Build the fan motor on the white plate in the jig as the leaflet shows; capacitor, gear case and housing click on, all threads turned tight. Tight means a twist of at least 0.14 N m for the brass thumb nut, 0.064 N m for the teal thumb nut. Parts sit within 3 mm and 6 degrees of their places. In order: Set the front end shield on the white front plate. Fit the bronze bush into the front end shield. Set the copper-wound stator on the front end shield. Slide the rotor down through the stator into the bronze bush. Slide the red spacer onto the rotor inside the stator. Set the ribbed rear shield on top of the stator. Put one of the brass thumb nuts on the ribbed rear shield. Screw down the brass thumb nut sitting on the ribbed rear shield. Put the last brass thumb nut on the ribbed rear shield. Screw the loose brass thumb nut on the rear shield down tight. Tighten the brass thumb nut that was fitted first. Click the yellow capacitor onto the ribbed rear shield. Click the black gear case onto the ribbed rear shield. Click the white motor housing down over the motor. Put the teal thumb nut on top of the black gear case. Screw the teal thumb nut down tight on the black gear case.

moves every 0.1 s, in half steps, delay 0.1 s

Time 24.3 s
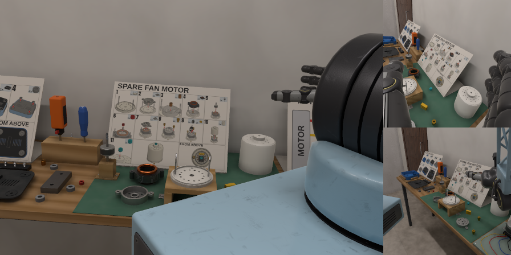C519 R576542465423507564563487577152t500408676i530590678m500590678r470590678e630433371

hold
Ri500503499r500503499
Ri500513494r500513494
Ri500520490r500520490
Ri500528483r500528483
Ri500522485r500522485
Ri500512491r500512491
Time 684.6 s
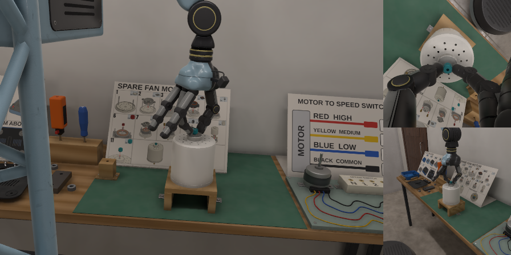C519 R510572462499600500411499455014t500481676i530613666m500519678r470614666e443410453

R500500500500574500500
R500500500499574498500
R500500500499574498500
R500500500500574500500
R500500500500572500500
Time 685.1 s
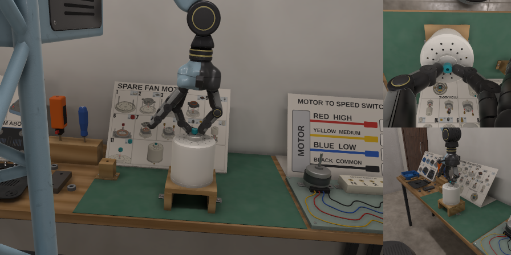C519 R510572462499600500402499521014t500481676i530613666m500518678r470614666e437414455

R500498500500572500500
R500500500499574498500
R500500500499574498500
R500500500500574500500
R500500500500574500500
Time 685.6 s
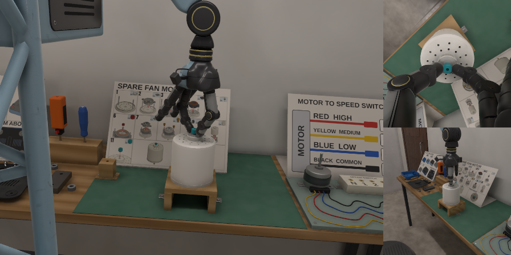C519 R510572462499600500437500578014t500481676i530613666m500518678r470614666e433418456

R500500500500572500500
R501500502499572498500
R500500500499574498500
R500500500500574500500
R500500500500572500500
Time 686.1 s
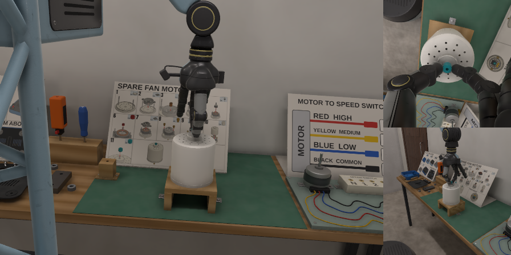C519 R510572462500600500500500600014t500481676i530613666m500518678r470614666e429421457

R500498500500552500500
hold
R500500500500504500500
hold
Rt500503499m500496499e506492498
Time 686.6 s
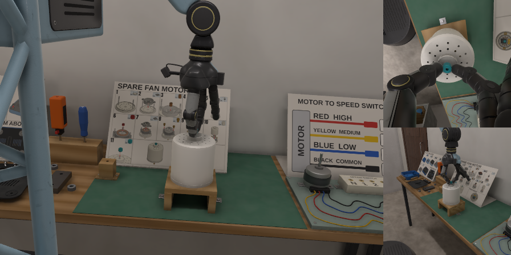C519 R510572462499600500530500595014t500481676i530613666m500518678r470614666e428422458

Rt500501500i500501499m500498500
Rt500499500i500501500m500501500
Ri500501500
Rt500499500m500501500
Rt500499500m500501500
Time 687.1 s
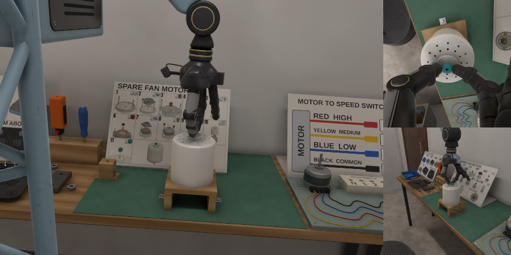C519 R510572462499600500530500595017t500479676i530614666m500519678r470614666e429421457

Rt500498500m500502500
Rt500497500m500503500
Rt500497500i500503498m500502500r500502499
Ri500507494r500506495
Rt500499499r500508494
Ri500508493r500507494
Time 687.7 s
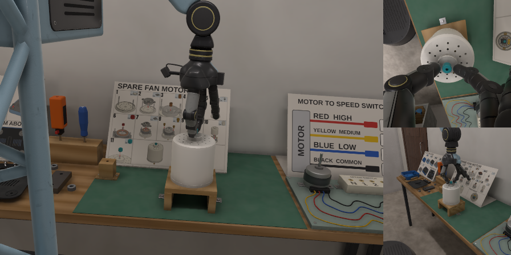C519 R510572462499600500530500595022t500476676i530618663m500521678r470619662e429421457

Ri500506495r500505495
Ri500505496r500503497
hold
Rr500502499
Rt500499500m500502500
Rt500498500m500503500
hold
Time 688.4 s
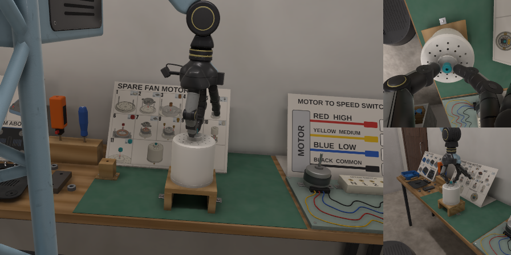C519 R510572462499600500530500595024t500475676i530625657m500522678r470625657e429421457

R501500502500474500500e519482495
R502498503500440500500
R504498502500420500500
R501500502500416500500
R498500501500416500500
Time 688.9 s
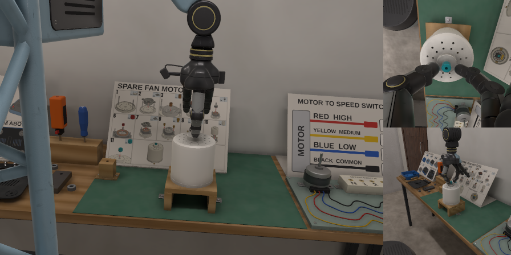C519 R511572462500600500487500599027t500474676i530625657m500524678r470625657e434417456

R500500500500414500500
R502500499500414500500
R500500500500416500500
R500498500501416502500
R499500498501414502500
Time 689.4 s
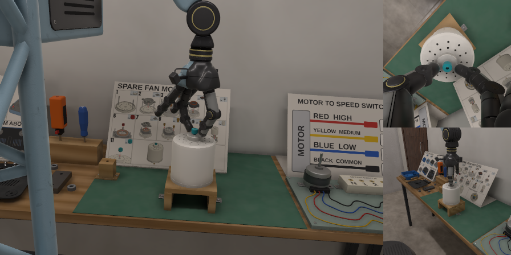C519 R511572462500600500420500561027t500474676i530625657m500524678r470625657e439412454

R500500497500414500500
R500500500500414500500
R498500501498412501500e533478487
R500500500498412501500
R502498499501412502500
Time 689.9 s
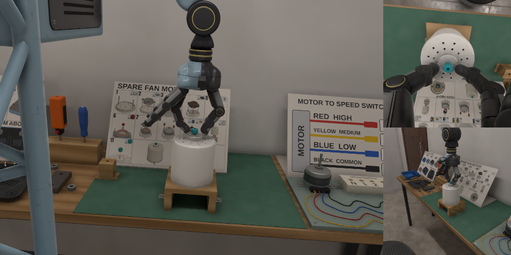C519 R510572462500600500401500484027t500474676i530625657m500524678r470625657e448406451

R499500498501412502500
R500500500500410500500
R500500500500408500500
R499500498500406503500
R500498500500406503500
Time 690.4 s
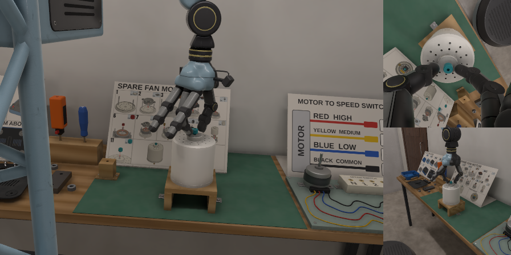C519 R510572462500600500446500416027t500474676i530625657m500524678r470625657e458401447

R500500500501402502500
R498500501501398502500e556478474
R500500500500396500500
R502498499500392500500
R499500498501414502500
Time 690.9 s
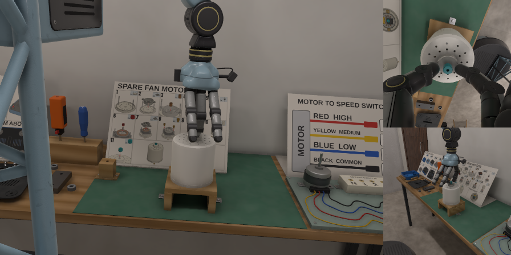C519 R511572462501600500536500407027t500474676i530625657m500524678r470625657e471396441

R500498500501458502500
hold
R498500501
hold
hold
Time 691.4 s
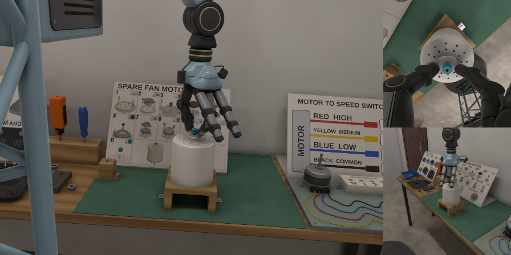C519 R511572462500600500561500421027t500474676i530625657m500524678r470625657e474395439

hold
R499500498
R500498497498500501500
R500498497
hold
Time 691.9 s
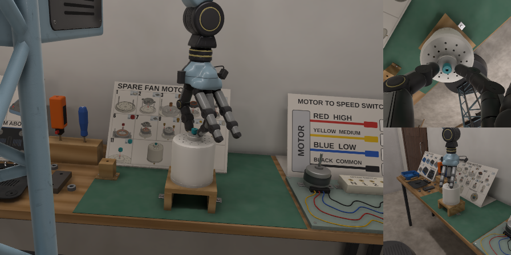C519 R511571462500600500561500421027t500474676i530625657m500524678r470625657e474395439

hold
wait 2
Rt500503500m500497500
Rt500505500m500495500
hold
Rt500505500m500495500
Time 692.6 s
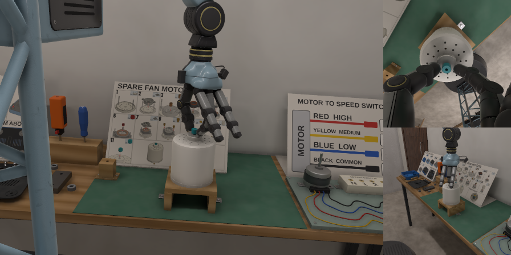C519 R511572462500600500561500421020t500477676i530625657m500520678r470625657e474395440

Rt500505500m500495500
Rt500499500m500495500
Rt500499500m500499500
Rt500503499i500499501m500496498r500498501
Ri500496503r500496504
Ri500494505r500493506
Rt500504499i500495504m500496499r500492506
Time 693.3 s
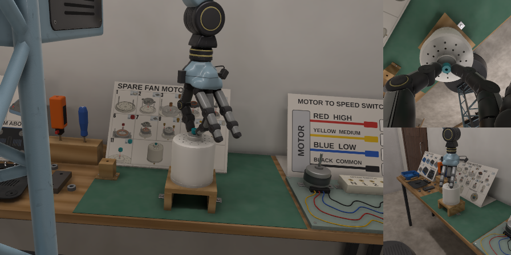C519 R511572462500600500561500421014t500479676i530622660m500517678r470622659e474395440

Ri500493505
Ri500493505r500495504
Ri500494504r500496503
Ri500496503r500496503
hold
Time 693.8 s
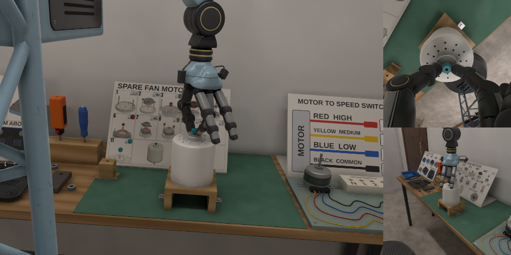C519 R511572462500600500561500421014t500479676i530612666m500517678r470612667e474395440

hold
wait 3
R502500499500506500500
R502500499500520500500
R500500500500530500500
R500500500500532500500
